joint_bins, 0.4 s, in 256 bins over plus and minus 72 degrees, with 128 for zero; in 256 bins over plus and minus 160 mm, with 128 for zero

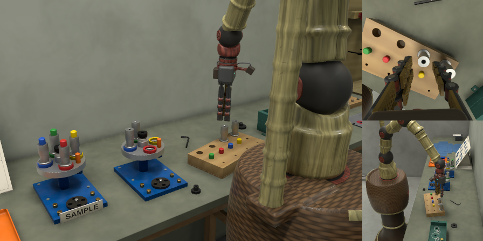R joints 19 11 37 97 1 36 -61, 514 -168 150, -1 1 -100, 66 -75 -1, 38. Torso joints 268. Base. Camera -416 675 618, 76 -53 -37, -57 -82 1

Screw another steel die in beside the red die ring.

128 130 129 127 127 125 122 74 128 128 128 128
